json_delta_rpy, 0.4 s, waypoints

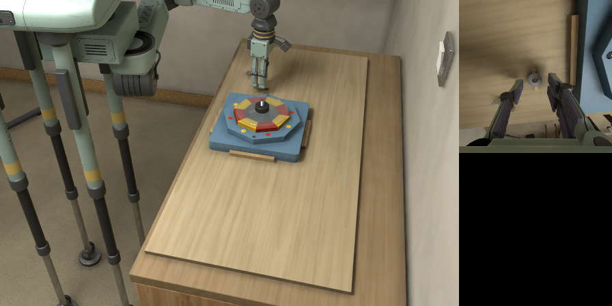R 568 219 915, 0 0 -100, -27 -96 0, 46. Base. Camera 616 -1156 1771, -8 76 -65, 99 11 0

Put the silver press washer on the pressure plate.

{"arm": {"position": {"x": -0.1, "y": 0.9, "z": -18.0}, "rotation": {"roll": 0.0, "pitch": 0.0, "yaw": 0.5}}, "base": {"forward": -0.2, "left": 0.0, "turn_left": 0.0}}
